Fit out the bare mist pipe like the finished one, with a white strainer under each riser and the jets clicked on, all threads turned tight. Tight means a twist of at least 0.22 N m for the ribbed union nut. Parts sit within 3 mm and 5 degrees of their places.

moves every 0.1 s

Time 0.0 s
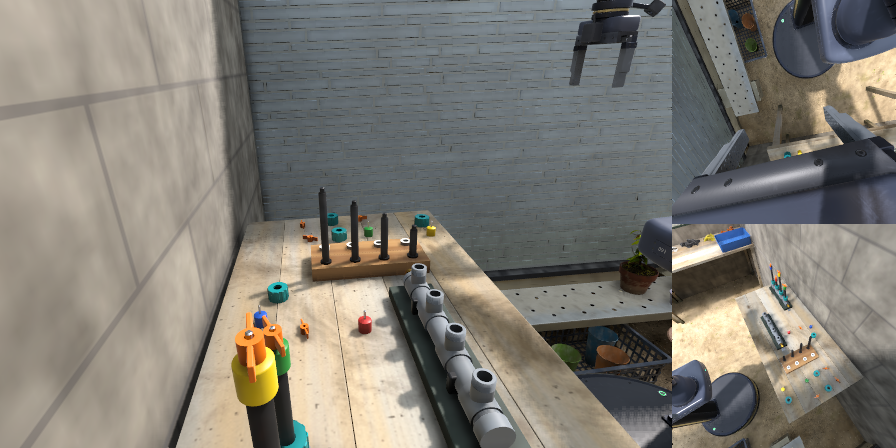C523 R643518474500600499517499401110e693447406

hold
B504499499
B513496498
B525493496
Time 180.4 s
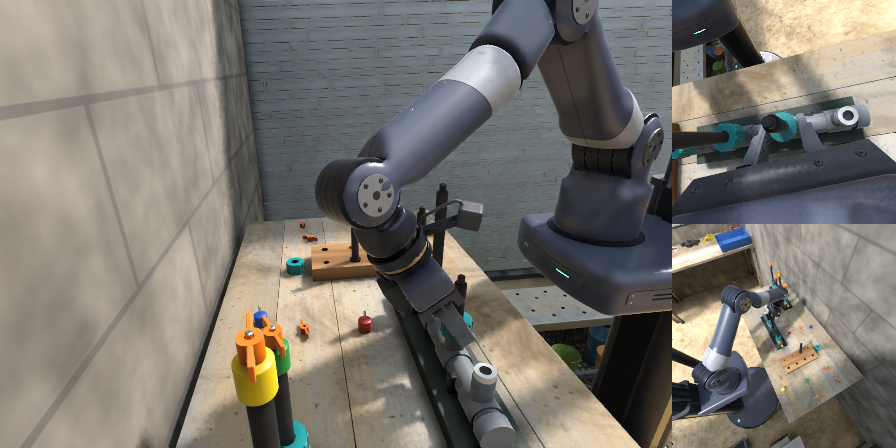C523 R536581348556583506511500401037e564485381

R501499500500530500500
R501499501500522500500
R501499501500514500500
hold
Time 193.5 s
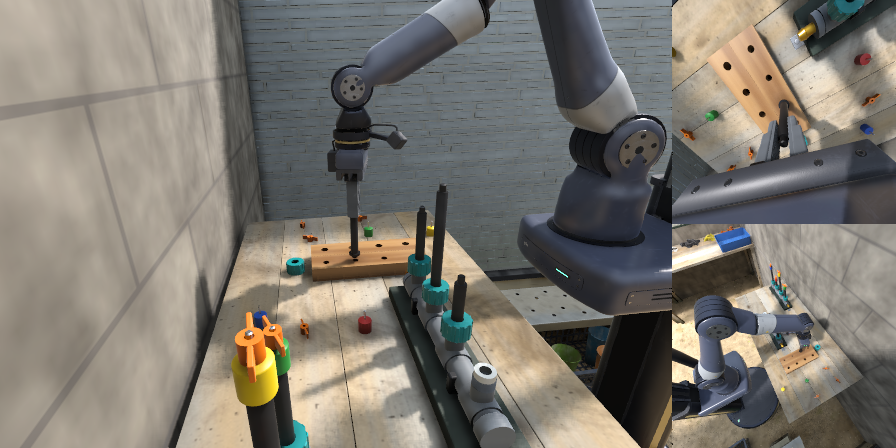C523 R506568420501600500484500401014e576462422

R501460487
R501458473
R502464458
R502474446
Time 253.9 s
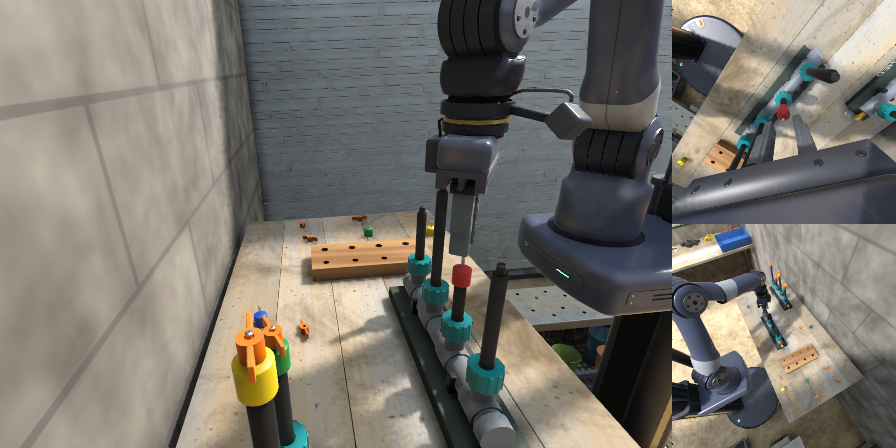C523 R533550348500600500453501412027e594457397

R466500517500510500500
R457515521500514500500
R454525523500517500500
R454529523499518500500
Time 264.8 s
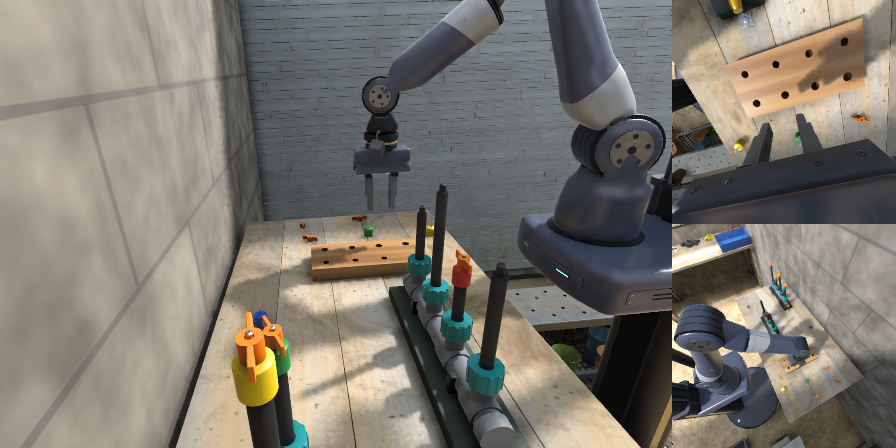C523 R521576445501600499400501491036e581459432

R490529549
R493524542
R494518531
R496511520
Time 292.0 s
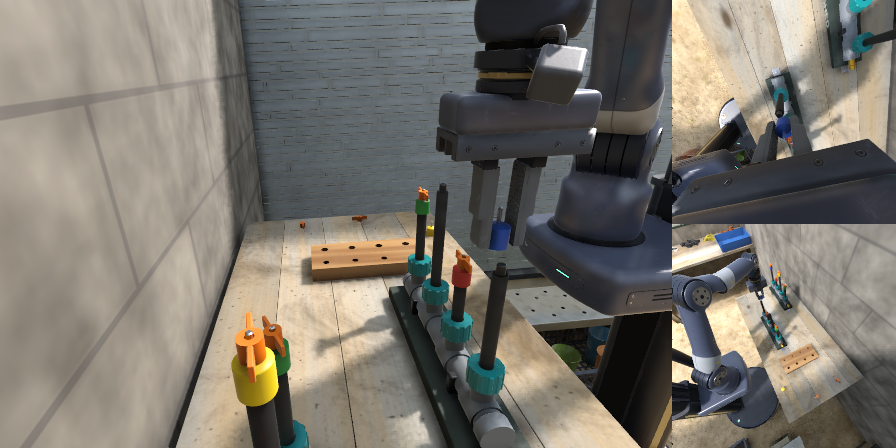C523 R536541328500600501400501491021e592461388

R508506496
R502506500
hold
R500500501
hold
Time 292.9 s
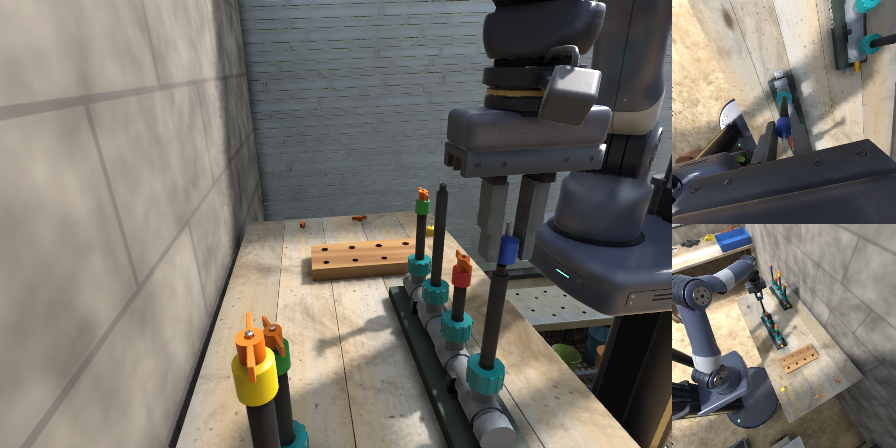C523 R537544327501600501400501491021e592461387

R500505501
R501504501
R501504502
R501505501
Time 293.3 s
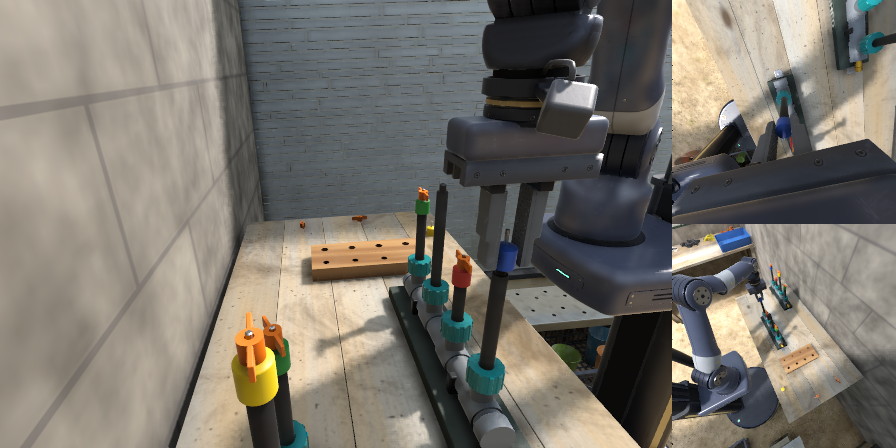C523 R537546328501600501400501491021e592461387

R500506501
R500504501
R501504501
R501505501
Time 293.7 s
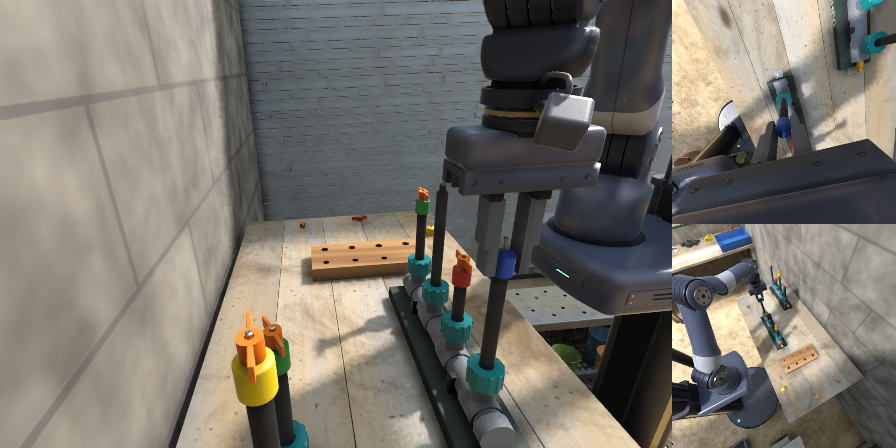C523 R537548327500600500400500491021e592462386

R501507501
R501509501500500500500
R501511501
hold
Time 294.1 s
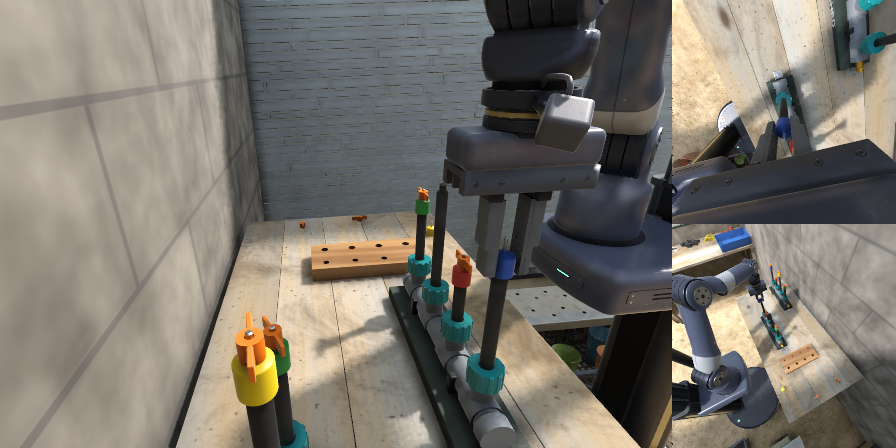C523 R537548328500600500400500491021e592462386

R500500500500500500500
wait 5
R501498501
R501497500
R501497500500500499500
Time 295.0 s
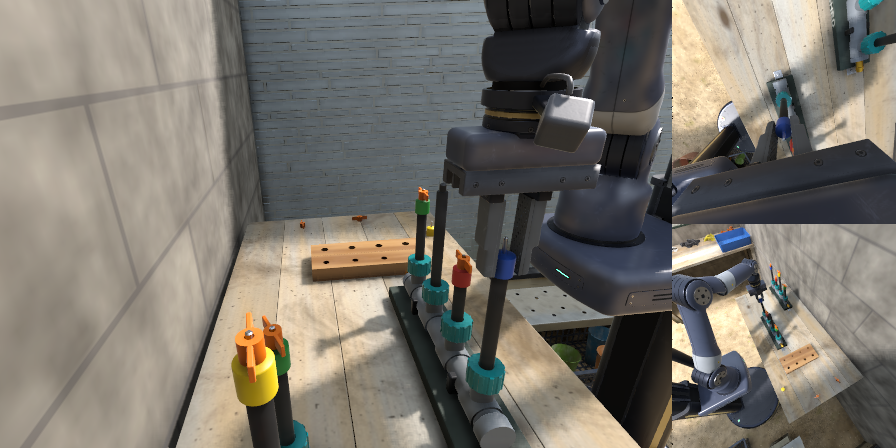C523 R537548327500600500400500491021e592462386

hold
hold
R501499501
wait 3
R501499501500500500515
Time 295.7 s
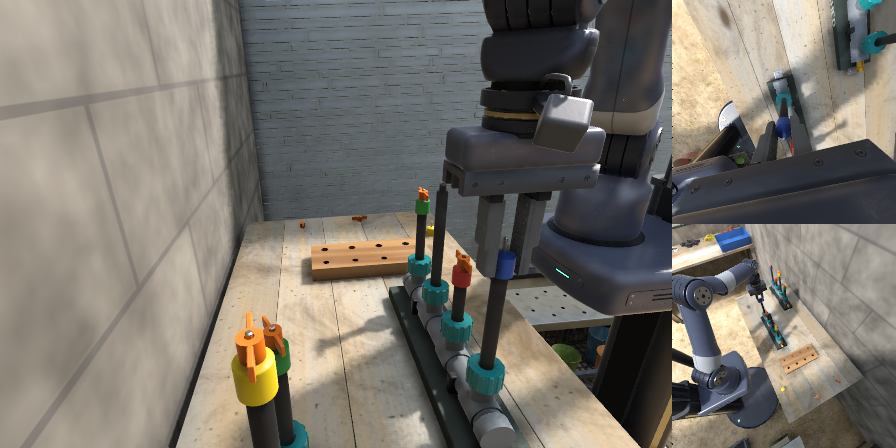C523 R537548328500600500400500491021e592462386

R501498501
hold
R500498501
R500498501
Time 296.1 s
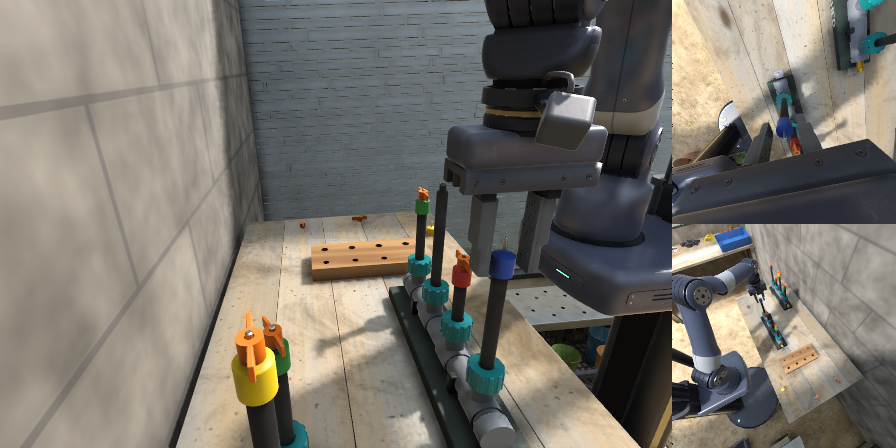C523 R537547327500600500400500491036e592462386

R501494501
R501489501
R500478502
R499469503500500500491
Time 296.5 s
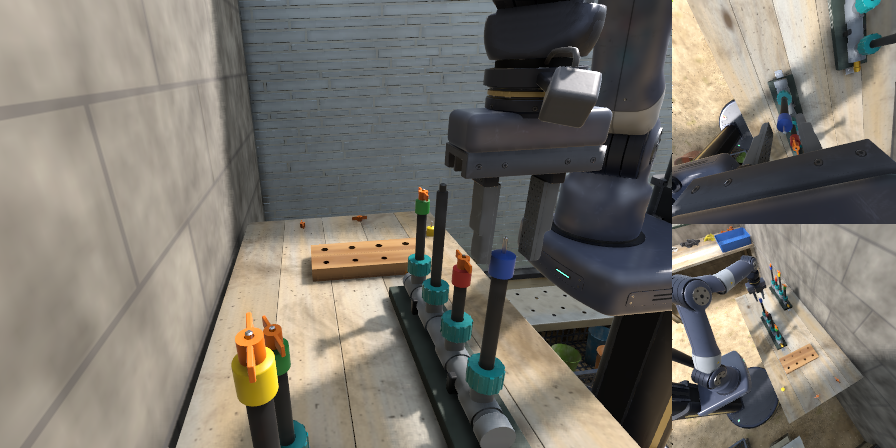C523 R537542327500600500400500491036e593461387

R492469513
R483476525500499499500
R473491538
R468506545
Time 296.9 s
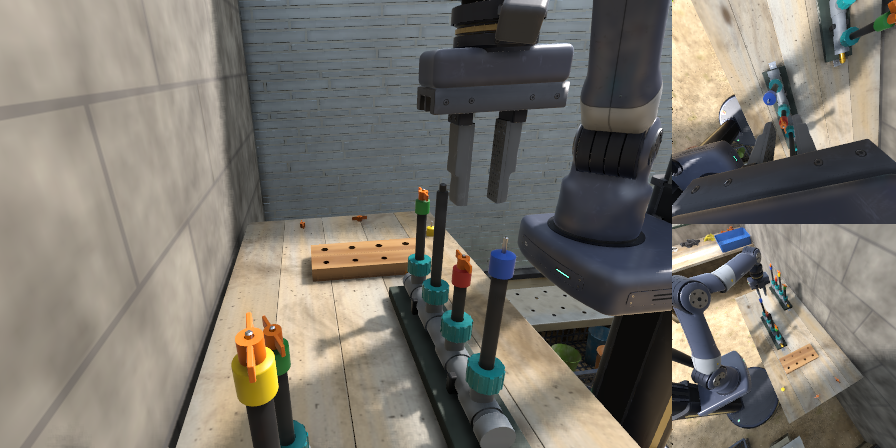C523 R530533337501600500400501490027e592459393

R465516549500499500500
R466520548
R466522549500499501500
R467522548500498501500
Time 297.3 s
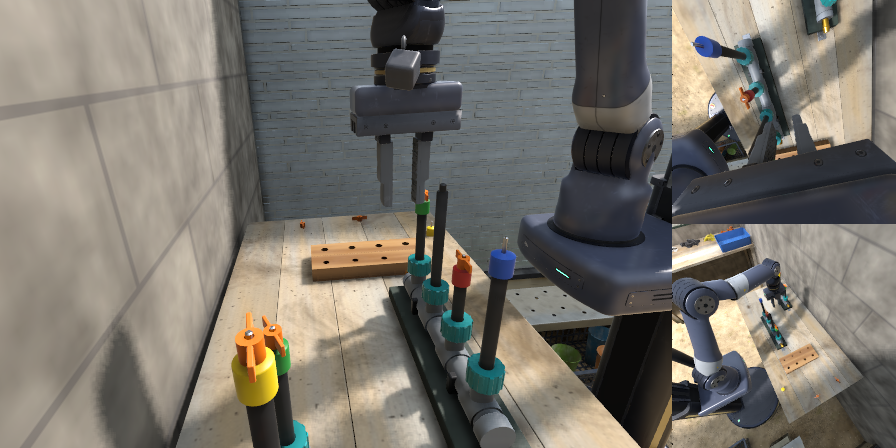C523 R516541358501600500401501489027e586459400

R466522548
R466522548501499500500
R466522548501499500500
R468522548500498500500
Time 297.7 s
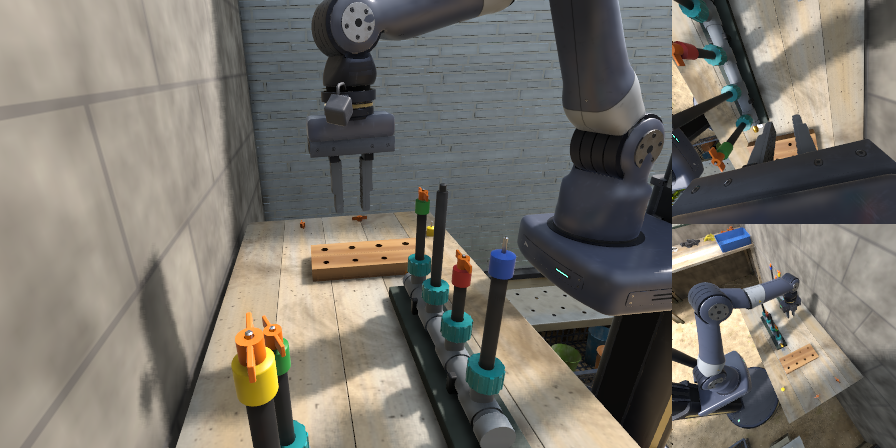C523 R502551379502600500401502487027e577463405

R470522550500498501500
R472522552
R476522552500499501500
R479522553500498500500
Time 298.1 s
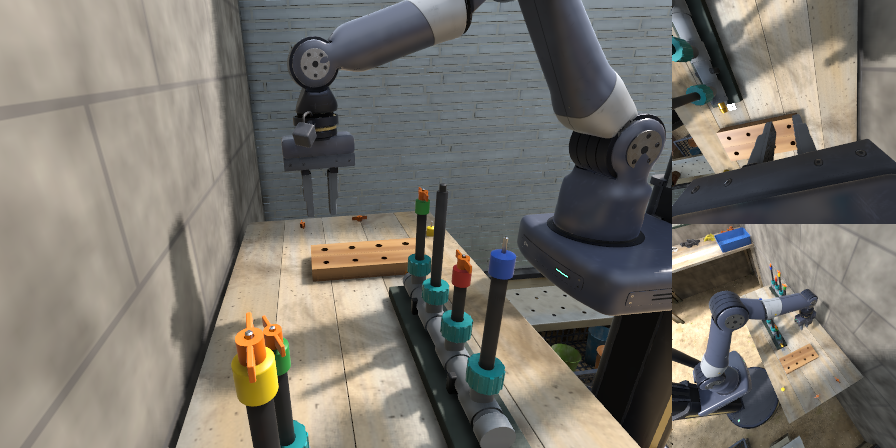C523 R490561402501600500401501484027e567469413

R482521555
R485521555500499501500
R487521556501498501500
R487522557
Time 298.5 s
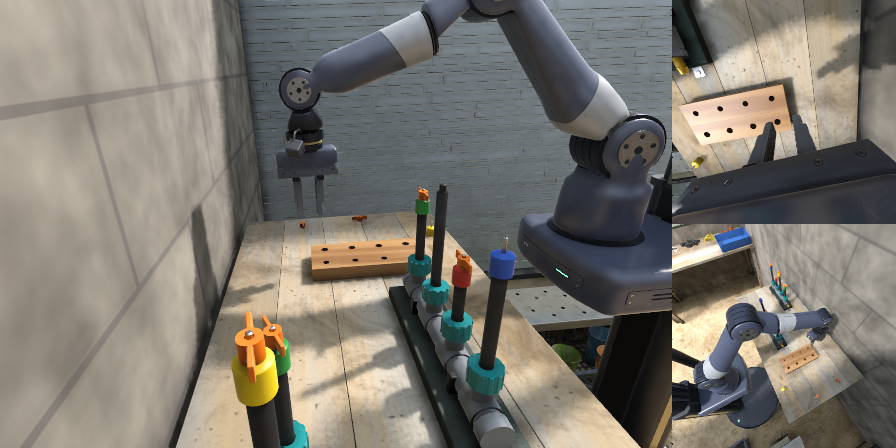C523 R484571426501600500402501482027e560475424

R488522558500499500500
R488522557500499500500
R488522557
R489521556500499501500
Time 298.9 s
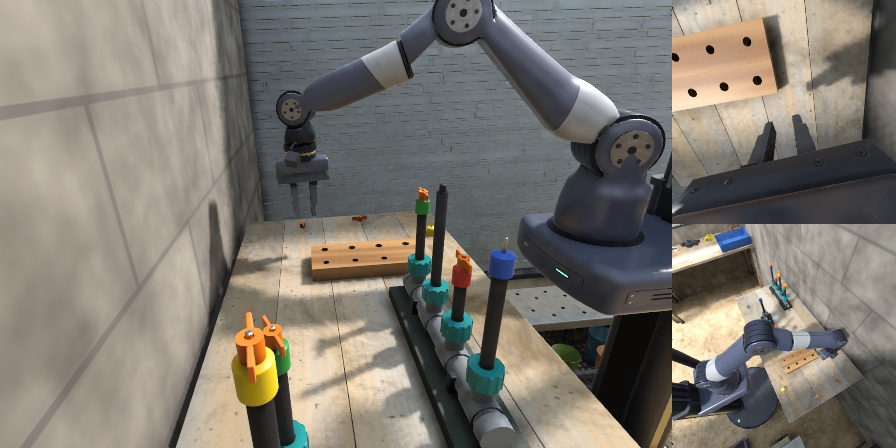C523 R479581451502600499402502480027e553484436

R489521555500498501500
R488521554
R490518547
R493514539
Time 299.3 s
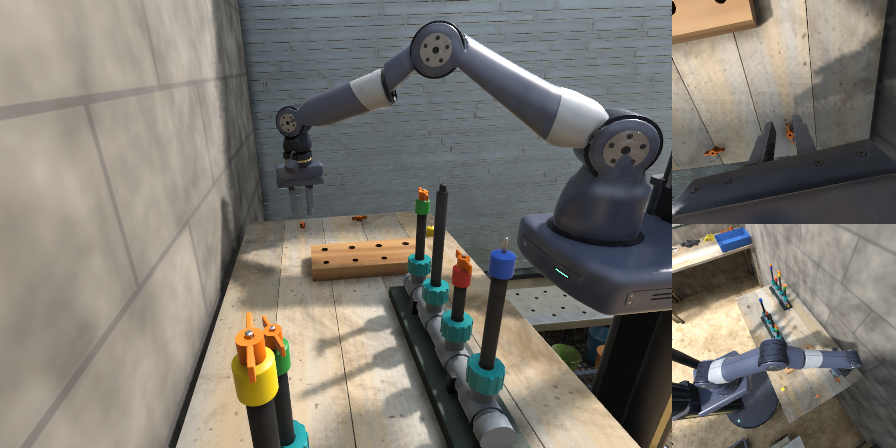C523 R475590474501600499402501478027e548497449

R495510528
R497507517
R499503508501499500500
hold
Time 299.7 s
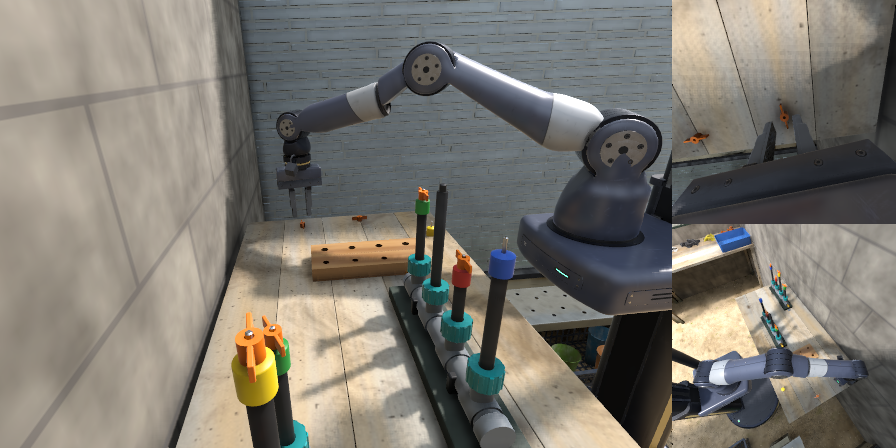C523 R474594483501600499402501478027e547504453

R500499499500500500500
hold
R501499500
hold
R501503500
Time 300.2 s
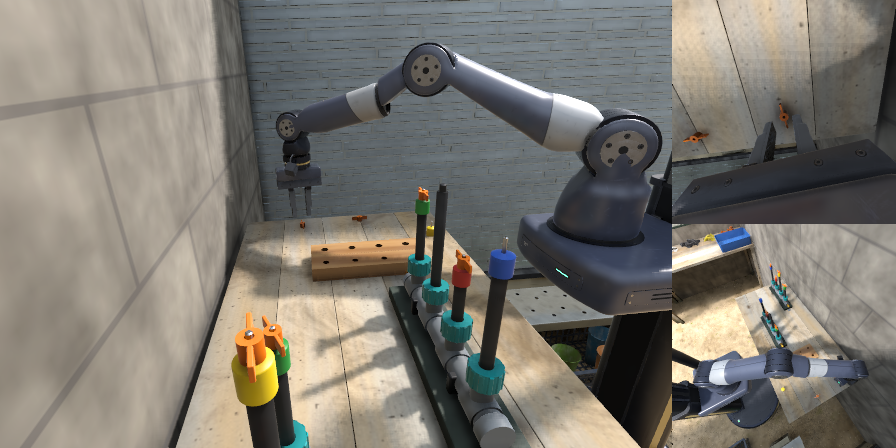C523 R473594483501600499402501478027e547504453

R501509499
R501514499
R501516499500500501500
R501513500
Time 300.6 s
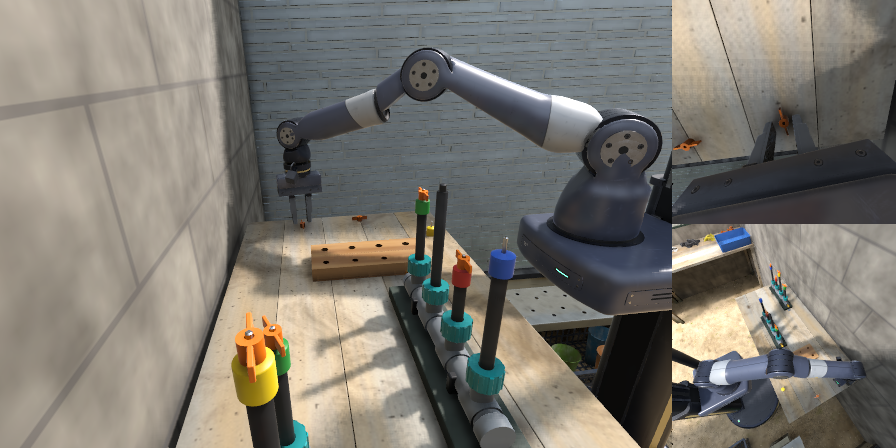C523 R473599483501600499402501478027e546507454

R501508500
R500503500
hold
hold
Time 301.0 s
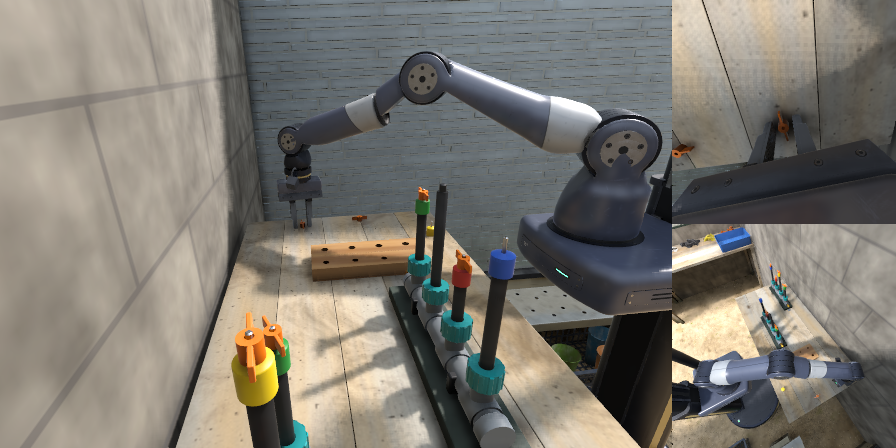C523 R473602483501600499402501478027e545508454

R501499500500500500482
hold
hold
hold
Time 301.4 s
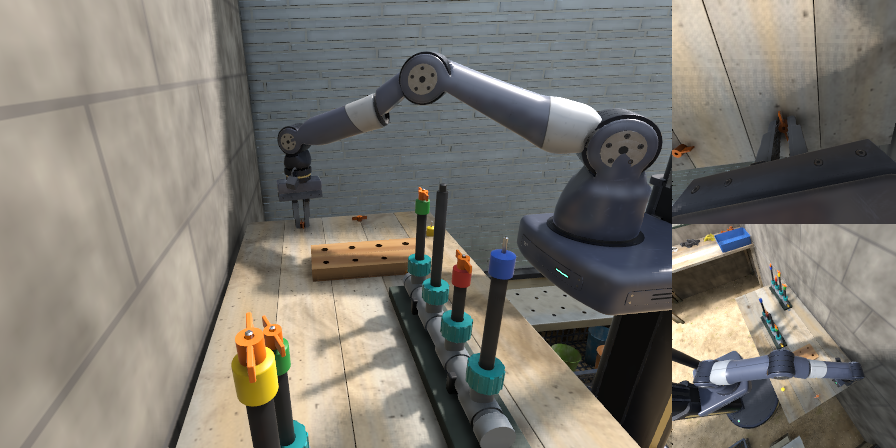C523 R473602483501600499402501478013e545508454

hold
R501499499500500500495
hold
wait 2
R501493500
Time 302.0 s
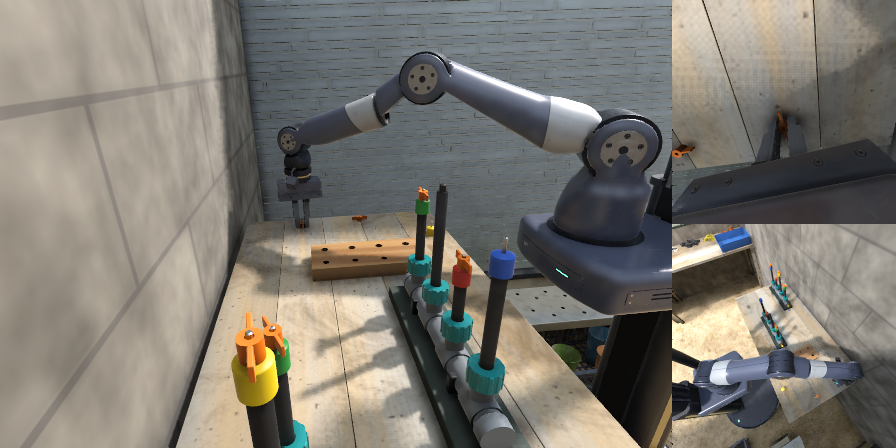C523 R473602482501600499402501478013e545508454

R502486497
R508478485
R514473471
R519471459501501500500
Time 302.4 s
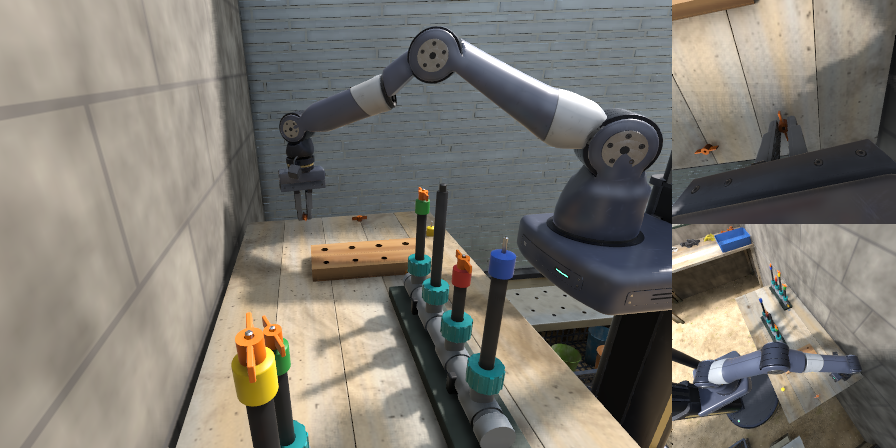C523 R477592474500600500402500478013e548498450

R523474451
R525476448500501500500
R525477448499501500500
R525476447499501499500
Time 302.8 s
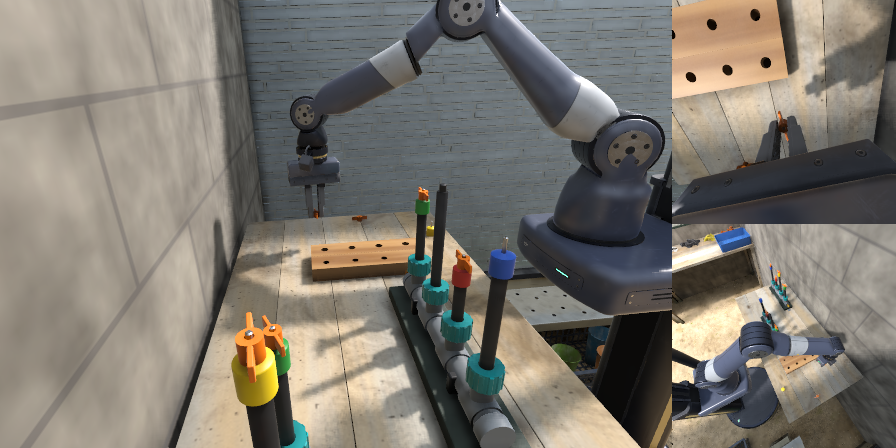C523 R486582451500600500402500480013e557481438

R525476447500502499500
R525476447
R526477447499501500500
R525477448499501500500
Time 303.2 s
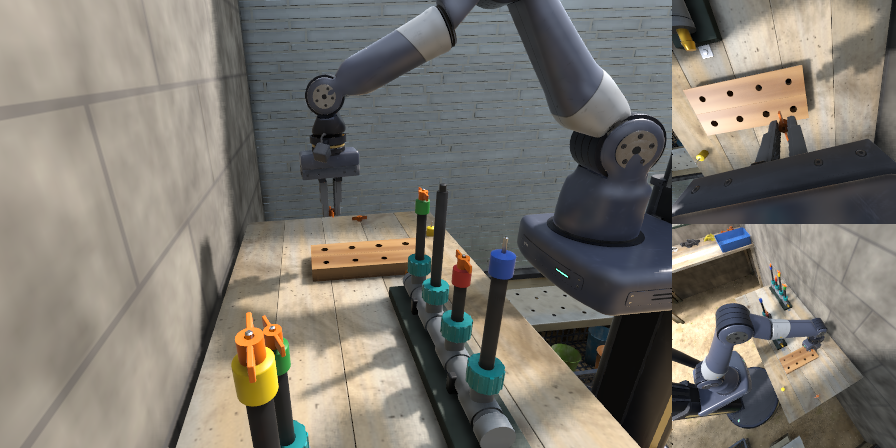C523 R496572428501600500402501482013e567469426

R524477448499502500500
R524477448
R525477449500501500500
R525476448500502499500
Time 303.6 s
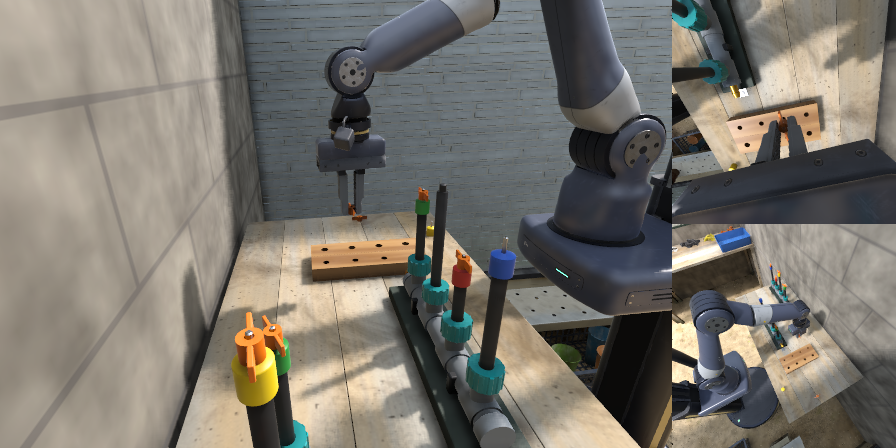C523 R505562405500600501401500484013e577461416

R524476448
R524477448499501500500
R525477448499501500500
R525477449500502500500
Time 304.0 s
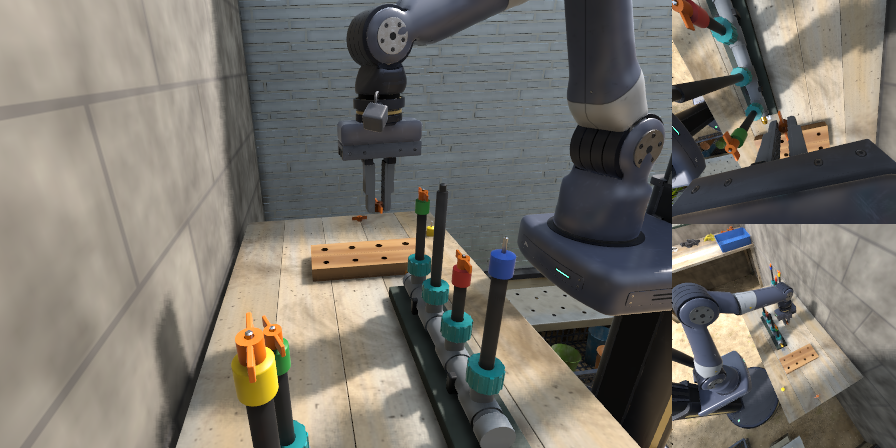C523 R515552381501600501401501486013e586457409

R524477448
R524477448499501500500
R524477449499501500500
R524477448499502499500
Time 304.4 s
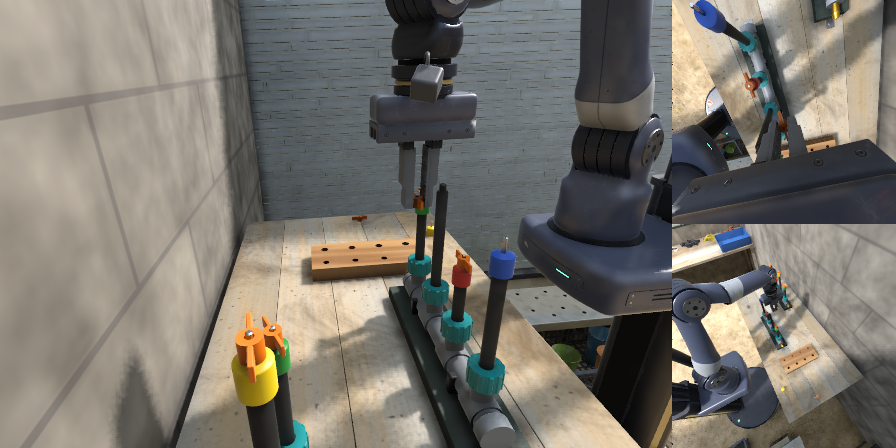C523 R524542358500600501401500489013e592456402

R524477449
R524479450500501500500
R524481450
R520490457
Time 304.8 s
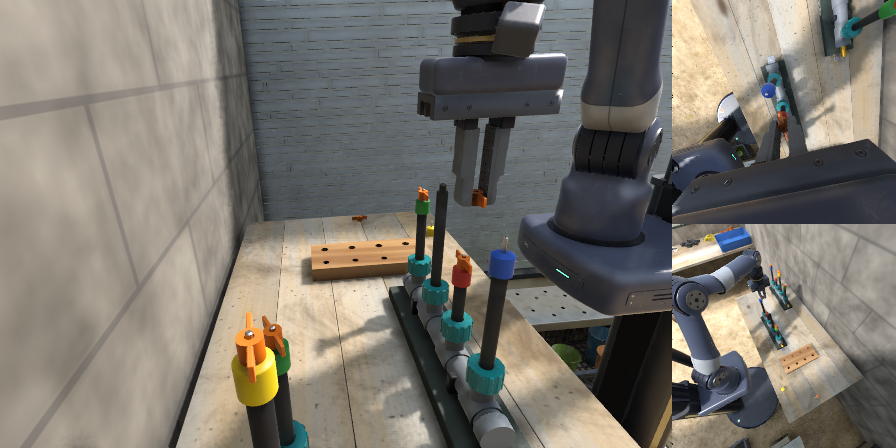C523 R533534335500600501401500490013e594458393

R516499466
R510507481499501500500
R505509492
R501506499
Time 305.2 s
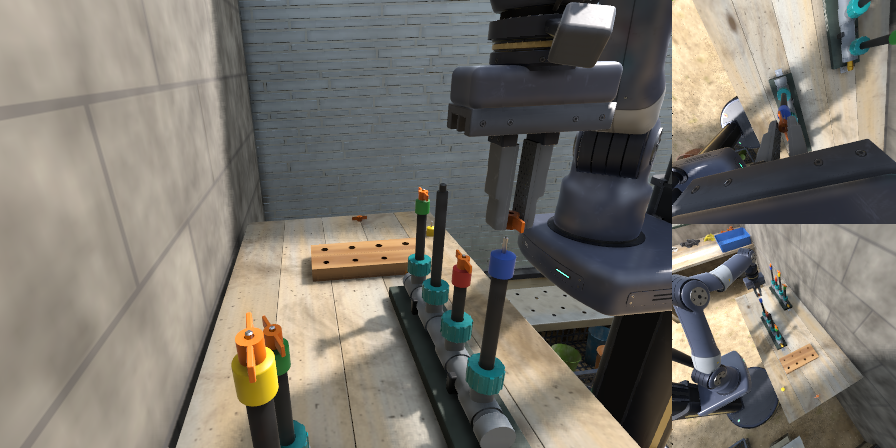C523 R537537327500600501400500491013e594460388

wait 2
R501499501
hold
R500500502
R500501502
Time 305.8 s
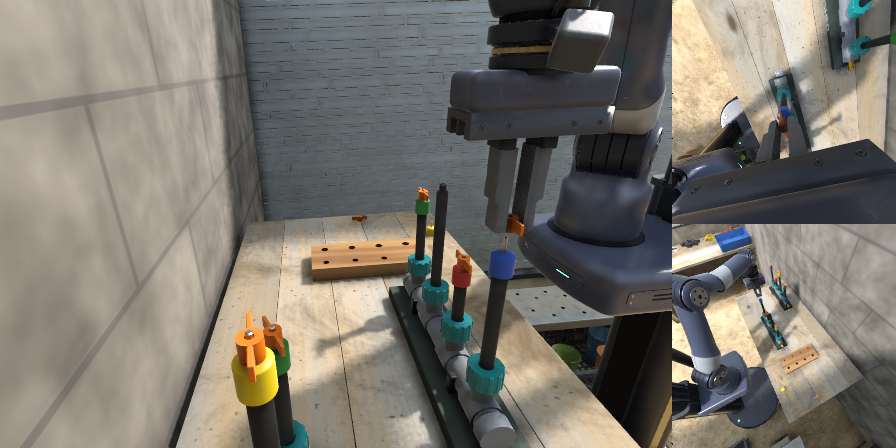C523 R536537328500600501400500491013e594460388

R500503502
R501504501
R500505501
R501505501
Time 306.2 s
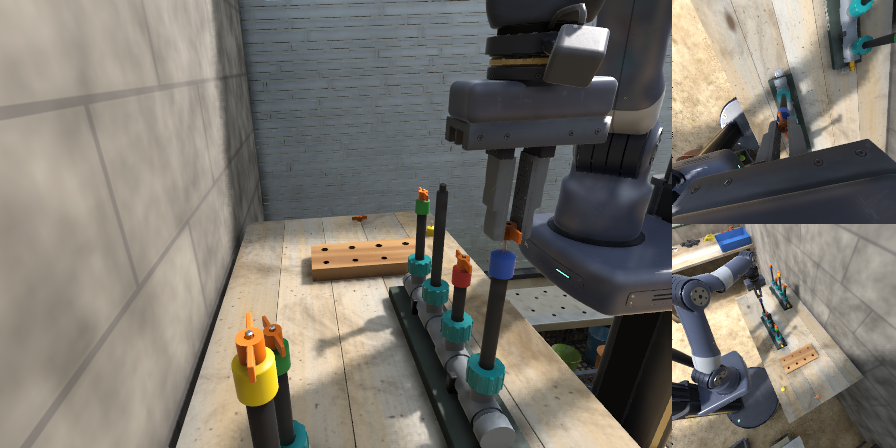C523 R536539328500600501400500491013e593460388

R501504501
R501505501
R500505501
R500505501
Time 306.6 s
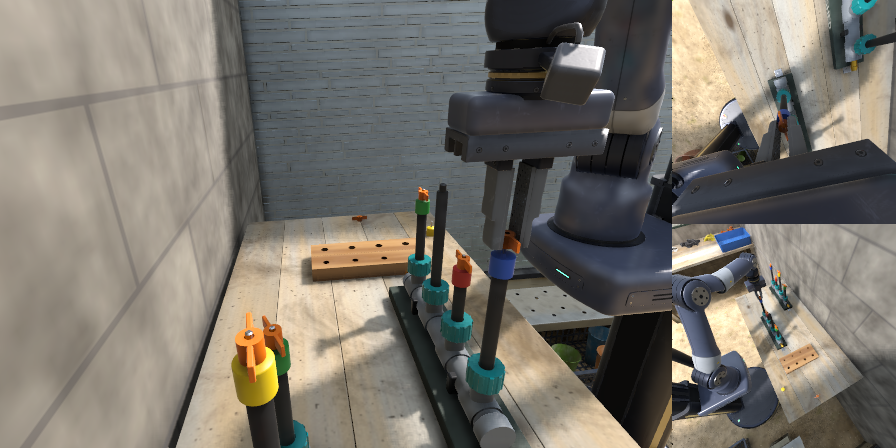C523 R537541328500600501400500491013e593461388

R500504501
R500504501
hold
hold
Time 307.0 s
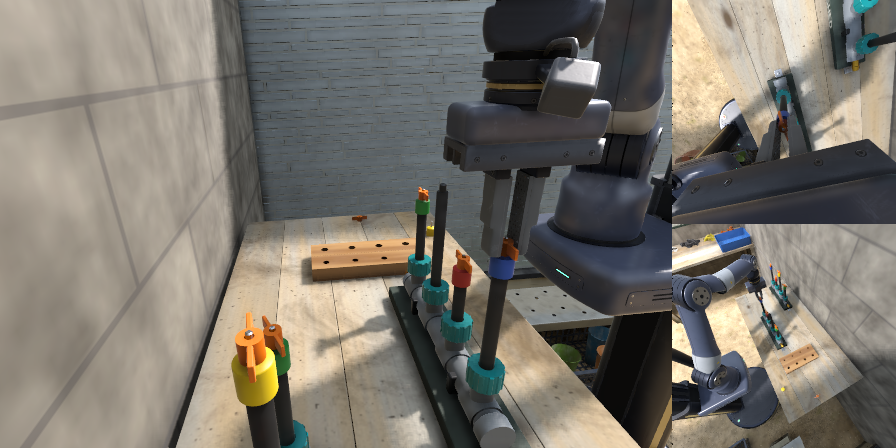C523 R536543328500600501400500491013e593461387

hold
R501499501499500499514
hold
R501499501500500500500
hold
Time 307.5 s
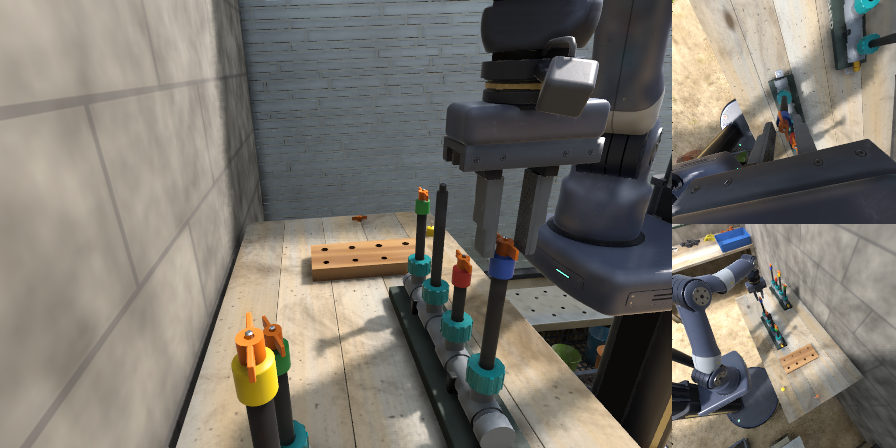C523 R537543328501600500400501491027e593461387

R500496501
R500489502
R502480505500500500509
R504473511
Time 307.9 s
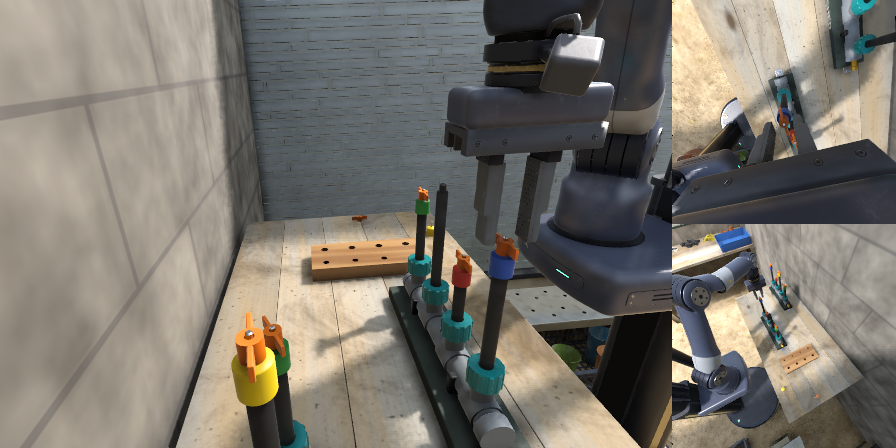C523 R537538328501600501400501491032e594460388

R509477525
R515492541
R519507552
R520517556
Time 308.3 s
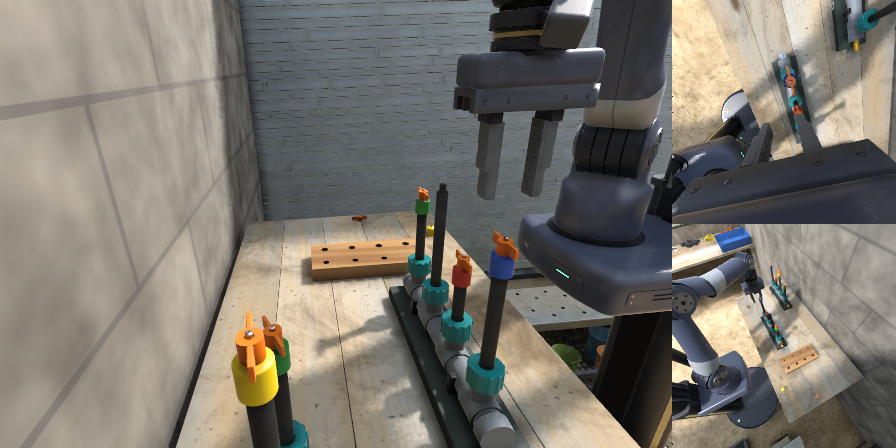C523 R543534343501600500400501491036e602453400

R520523556
R520525556
R520525556
R520524555
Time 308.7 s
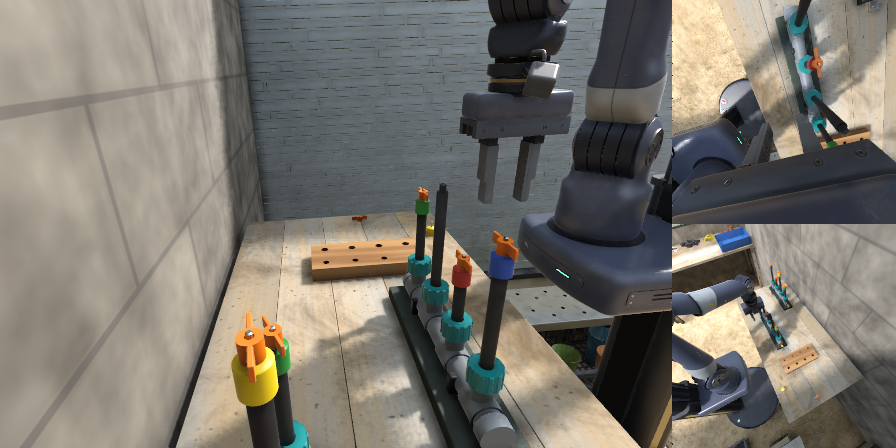C523 R552545367501600500400501491036e613448413

R518525556
R515526557
R510526558
R506526559
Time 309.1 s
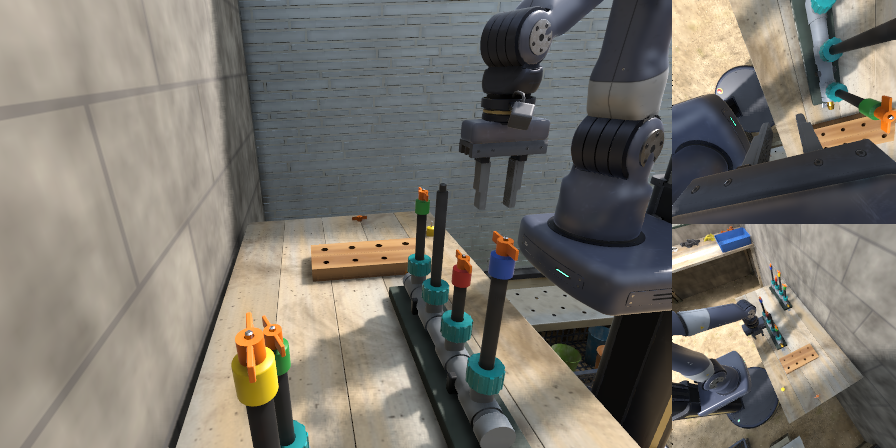C523 R560556391501600500400501491036e622447421

R502525558
R498525558
R494526558
R492526558
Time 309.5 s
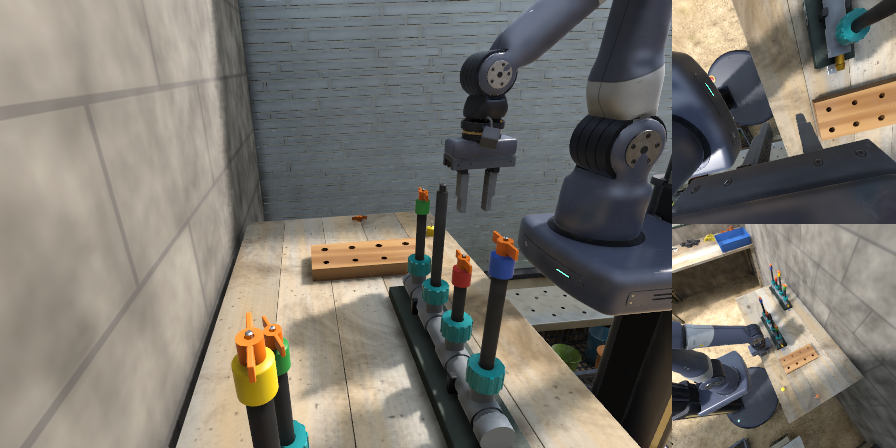C523 R561567416501600499400501491036e619447422

R491525558
R490526559
R489526558
R489525557
